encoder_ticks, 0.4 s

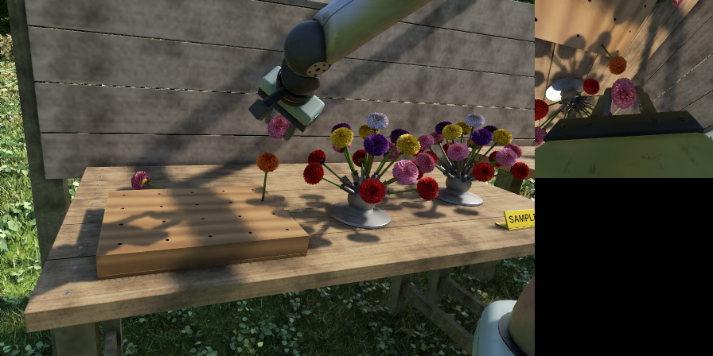R joints -8 8 -2 118 -67 44 -34, 555 -84 235, 50 -59 -63, 84 15 53, 42. Torso joints 422. Base. Camera 205 537 349, 49 -82 -30, -84 -53 8
1953,2139,2027,3385,1283,2544,1663,42,422,0,0,2048

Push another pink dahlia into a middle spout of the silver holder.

1994,2081,2000,3396,1482,2607,1732,39,422,0,0,2048
